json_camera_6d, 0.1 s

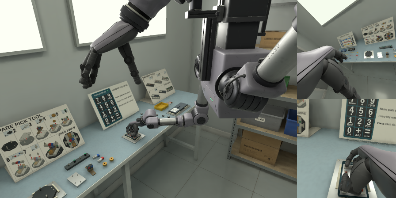R -130 259 1293, -36 93 7, -61 -29 74, 11, tips 18 28 107, 22 64 110, 5 44 74, -11 40 66, -27 38 59. L -85 -46 446, 3 92 39, 100 -2 -5, 96, tips 15 12 123, 26 -105 124, 5 -106 125, -16 -106 122, -40 -102 103. Base. Camera 759, -3 -92 -39
{"right": {"position": [-0.130, 0.259, 1.293], "rotation": [-0.709, -0.221, -0.670, -0.609, -0.289, 0.739], "gripper": 0.011, "thumb": [0.018, 0.028, 0.107], "index": [0.022, 0.064, 0.110], "middle": [0.005, 0.044, 0.074], "ring": [-0.011, 0.040, 0.066], "little": [-0.027, 0.038, 0.059]}, "left": {"position": [-0.085, -0.046, 0.446], "rotation": [0.037, -0.391, 0.920, 0.999, -0.015, -0.046], "gripper": 0.096, "thumb": [0.015, 0.012, 0.123], "index": [0.026, -0.105, 0.124], "middle": [0.005, -0.106, 0.125], "ring": [-0.016, -0.106, 0.122], "little": [-0.040, -0.102, 0.103]}, "base": [0.000, 0.000, 0.000]}

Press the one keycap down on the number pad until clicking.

{"right": {"position": [-0.130, 0.267, 1.295], "rotation": [-0.709, -0.215, -0.672, -0.608, -0.295, 0.737], "gripper": 0.011, "thumb": [0.014, 0.029, 0.109], "index": [0.022, 0.064, 0.110], "middle": [0.005, 0.044, 0.074], "ring": [-0.011, 0.040, 0.066], "little": [-0.027, 0.038, 0.059]}, "left": {"position": [-0.085, -0.046, 0.446], "rotation": [0.037, -0.390, 0.920, 0.999, -0.015, -0.046], "gripper": 0.096, "thumb": [0.015, 0.012, 0.123], "index": [0.026, -0.105, 0.124], "middle": [0.005, -0.106, 0.125], "ring": [-0.016, -0.106, 0.122], "little": [-0.040, -0.102, 0.103]}, "base": [0.000, 0.000, 0.000]}
